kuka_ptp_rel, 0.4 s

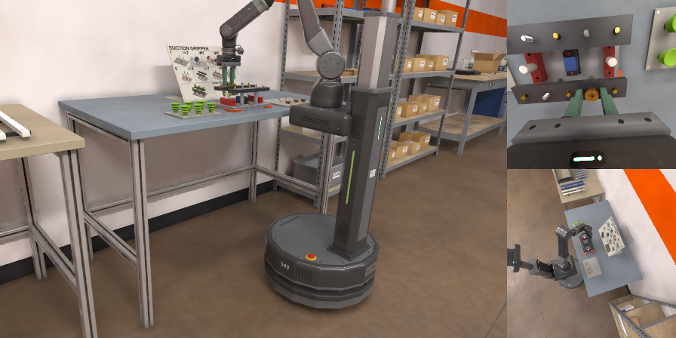R joints -40 35 94 0 51 41, 452 244 965, 0 0 -100, 1 100 0, 33. Torso joints 490. Base. Camera -880 1415 1153, 66 -68 -33, -70 -71 5

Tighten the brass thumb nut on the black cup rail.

PTP_REL {A1 0.04, A2 0.00, A3 -0.06, A4 0.09, A5 0.00, A6 -47.76}
